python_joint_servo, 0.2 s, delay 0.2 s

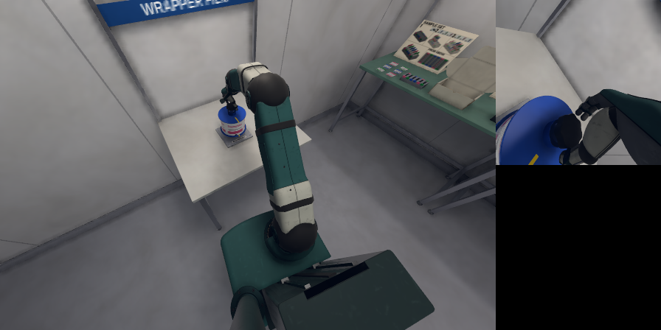R joints 3 43 75 23 -22, 766 -35 211, 6 -23 -97, 97 25 0, 66, tips 11 5 124, 21 86 125, 4 86 125. Torso joints 703. Base. Camera 6 149 782, 52 -19 -83, -34 -94 0
arm.servo_j([0.052, 0.745, 1.317, 0.394, -0.381])
arm.gripper.move(0.066)
arm.move_thumb(0.011, 0.005, 0.124)
arm.move_index(0.021, 0.086, 0.125)
arm.move_middle(0.004, 0.086, 0.125)
torso.move(0.703)
base.move(0.000, 0.000, 0.000)

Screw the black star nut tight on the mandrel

arm.servo_j([0.033, 0.703, 1.388, 0.357, -0.438])
arm.gripper.move(0.065)
arm.move_thumb(0.015, 0.007, 0.125)
arm.move_index(0.021, 0.087, 0.125)
base.move(0.000, 0.000, 0.001)
